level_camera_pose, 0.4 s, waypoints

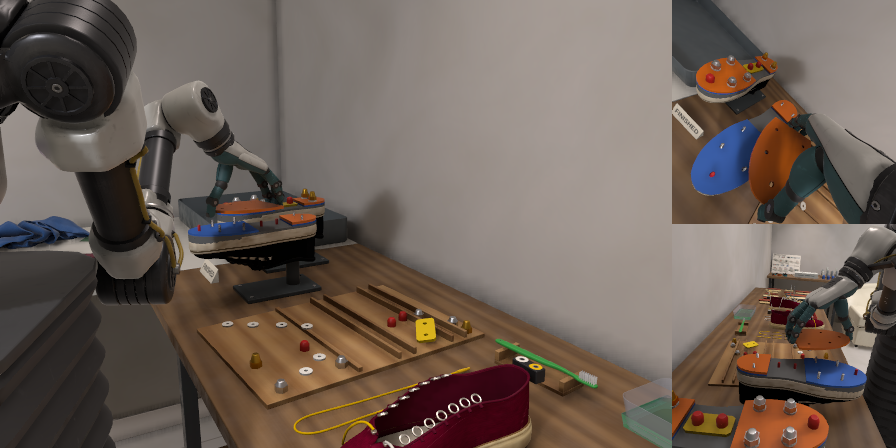R -179 220 1040, -3 100 5, 72 -1 69, 96, tips 16 -22 117, 21 114 120, 5 114 121, -12 114 117, -28 104 102. Base. Camera 418, 0 24 97, 100 1 0
R455555510497600505572499569096t500500500i500500500m500500500r500500500l500500500 B500500500

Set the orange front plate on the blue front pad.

R442558518500600500588500548096t499501500i500493503m500499500r500499500
